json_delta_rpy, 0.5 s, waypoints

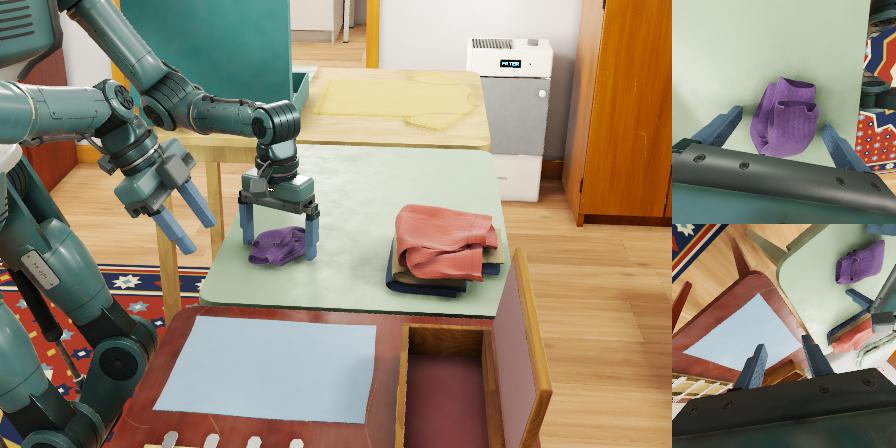R 407 -160 878, 50 11 -86, 23 94 25, 49. L 470 58 757, -1 -1 -100, -94 33 0, 110. Base. Camera 778 -1211 1414, -15 89 -43, 99 16 0

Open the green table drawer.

{"right": {"position": {"x": 0.0, "y": -0.1, "z": 0.0}}, "left": {"position": {"x": 0.0, "y": 0.2, "z": -2.3}, "rotation": {"roll": 0.0, "pitch": -0.1, "yaw": 0.0}, "grip": 0.91}}
